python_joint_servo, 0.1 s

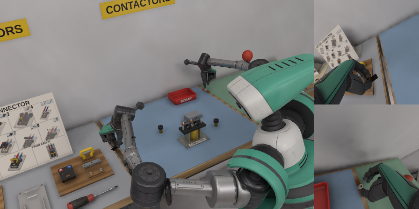R joints 124 49 -120 47 -106 74 -101, 666 -581 47, 1 0 -100, 23 -97 0, 22, tips 15 28 125, 24 66 125, 6 65 125, -10 41 66, -21 39 59. L joints 123 45 -95 88 76 -68 43, 675 180 122, 0 0 -100, -100 7 0, 8, tips 15 -35 124, 23 -59 125, 6 -57 126, -10 -43 56, -22 -42 51. Torso joints 119. Base. Camera -110 856 896, 54 -67 -51, -81 -58 -9
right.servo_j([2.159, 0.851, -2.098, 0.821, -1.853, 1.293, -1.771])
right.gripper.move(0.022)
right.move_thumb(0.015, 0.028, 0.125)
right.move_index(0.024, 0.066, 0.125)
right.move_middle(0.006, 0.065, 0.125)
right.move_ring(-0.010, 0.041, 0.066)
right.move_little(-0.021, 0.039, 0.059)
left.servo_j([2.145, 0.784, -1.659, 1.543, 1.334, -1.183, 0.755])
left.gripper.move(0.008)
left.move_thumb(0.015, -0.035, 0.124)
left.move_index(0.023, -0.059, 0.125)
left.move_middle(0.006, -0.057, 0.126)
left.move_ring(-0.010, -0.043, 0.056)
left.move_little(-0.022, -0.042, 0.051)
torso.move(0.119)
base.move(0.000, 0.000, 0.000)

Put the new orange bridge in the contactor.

right.servo_j([2.151, 0.851, -2.098, 0.820, -1.853, 1.286, -1.767])
right.move_index(0.024, 0.065, 0.125)
right.move_little(-0.021, 0.039, 0.060)
left.gripper.move(0.000)
left.move_thumb(0.015, -0.046, 0.121)
left.move_index(0.023, -0.052, 0.123)
left.move_middle(0.006, -0.051, 0.123)
left.move_ring(-0.010, -0.044, 0.055)
left.move_little(-0.021, -0.042, 0.051)
